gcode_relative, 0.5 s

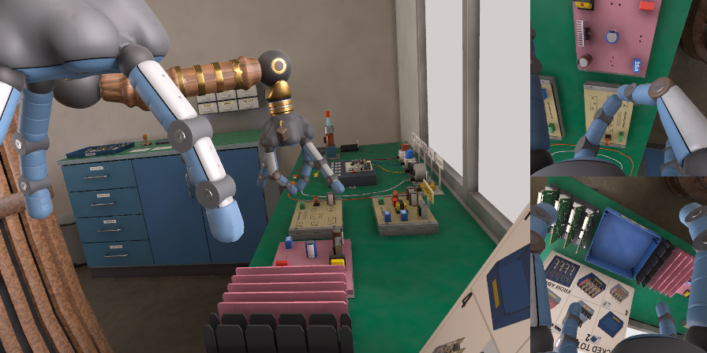R 709 -209 339, 0 0 -100, 0 100 0, 195, tips 0 -110 179, 109 0 179, 0 109 179, -109 0 179. L 577 390 159, 9 -3 -100, -37 -93 -1, 0, tips 0 11 174, 133 0 168, 0 -7 172, -135 0 167. Base. Camera 973 -407 428, -50 83 -25, 87 48 -13

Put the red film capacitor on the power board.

T1 G91 G1 X0.0 Y-1.3 Z-0.3
T2 G91 G1 X7.3 Y-110.2 Z-68.9 A-1.1 B-2.2 C33.8 S17.7
T2 M100 (index) 3.8 0.0 -4.2
T2 M100 (ring) -3.7 0.0 -3.4
